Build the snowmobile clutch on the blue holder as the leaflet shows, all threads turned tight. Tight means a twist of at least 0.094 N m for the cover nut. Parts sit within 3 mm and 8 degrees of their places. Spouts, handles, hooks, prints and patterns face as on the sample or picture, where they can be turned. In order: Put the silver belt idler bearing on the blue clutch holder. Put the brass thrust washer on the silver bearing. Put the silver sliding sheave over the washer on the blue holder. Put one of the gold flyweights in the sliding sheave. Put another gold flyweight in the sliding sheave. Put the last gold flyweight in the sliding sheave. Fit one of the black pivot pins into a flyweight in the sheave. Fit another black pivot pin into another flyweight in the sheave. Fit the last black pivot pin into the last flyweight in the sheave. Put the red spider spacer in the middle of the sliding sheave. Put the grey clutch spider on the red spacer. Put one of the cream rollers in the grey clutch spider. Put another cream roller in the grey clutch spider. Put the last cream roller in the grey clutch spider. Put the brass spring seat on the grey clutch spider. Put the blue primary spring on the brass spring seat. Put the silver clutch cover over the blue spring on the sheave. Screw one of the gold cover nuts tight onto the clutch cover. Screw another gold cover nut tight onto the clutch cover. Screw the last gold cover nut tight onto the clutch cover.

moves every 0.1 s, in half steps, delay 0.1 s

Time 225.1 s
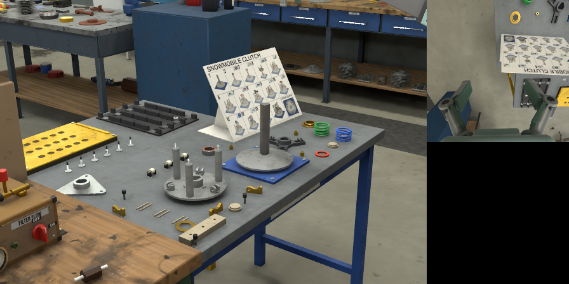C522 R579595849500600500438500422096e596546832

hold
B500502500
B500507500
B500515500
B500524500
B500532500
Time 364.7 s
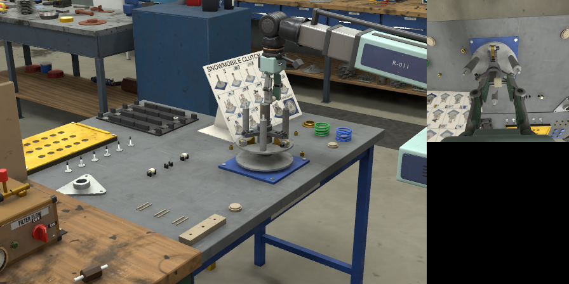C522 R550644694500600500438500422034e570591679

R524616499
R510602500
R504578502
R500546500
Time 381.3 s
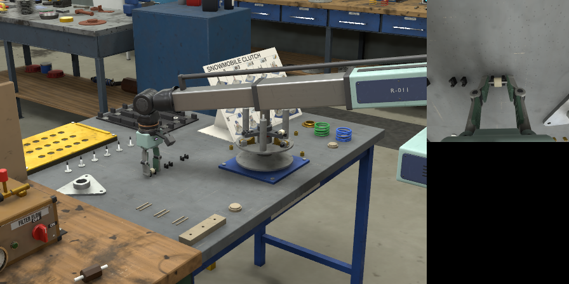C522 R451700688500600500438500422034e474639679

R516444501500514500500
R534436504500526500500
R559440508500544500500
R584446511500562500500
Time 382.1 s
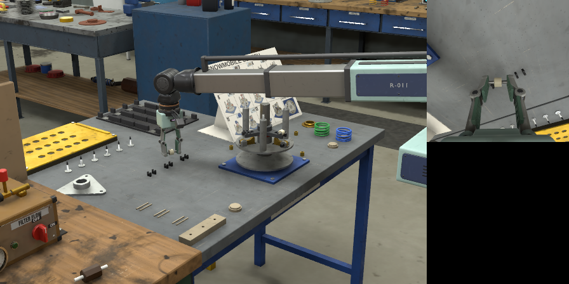C522 R470683690499600500407499463034e490625680

R652444519499618498500
R653444518499620498500
R653448518499620498500
R650452518500618500500
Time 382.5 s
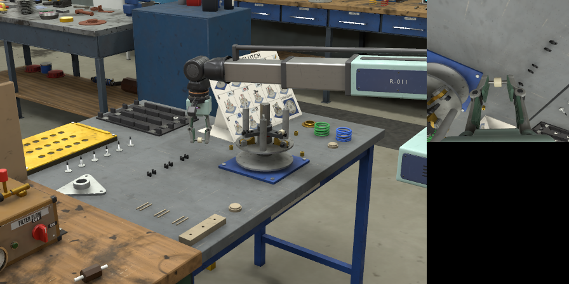C522 R493675693500600499403500525034e513617682

R643458518500612500500
R632466517502602499500
R615474515500588497500
R595482512500574497500
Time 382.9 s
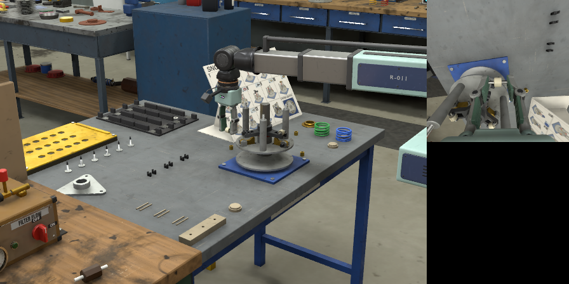C522 R516668696499600500434500575034e535611683

R570490509499556498500
R551496506500542500500
hold
R514500502500512500500
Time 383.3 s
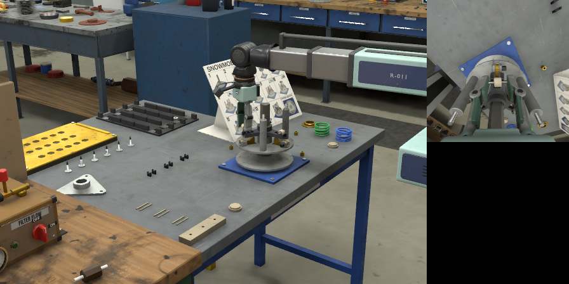C522 R527666697500600500460500592034e547609684

hold
hold
hold
R502510499
R503520500
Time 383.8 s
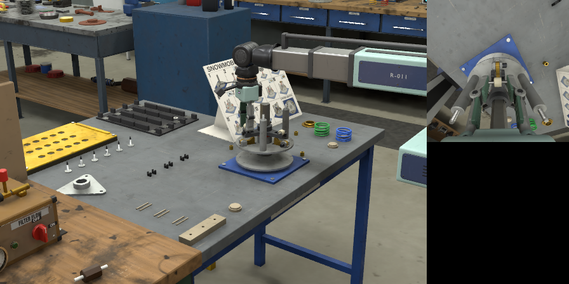C522 R528666698500600500463500593034e549609684

R501528502
R501526502
hold
R500510500
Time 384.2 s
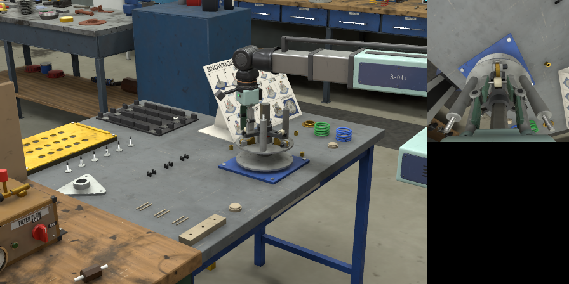C522 R528670698500600500463500593034e549612684

hold
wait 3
R500500500500500500525
hold
hold
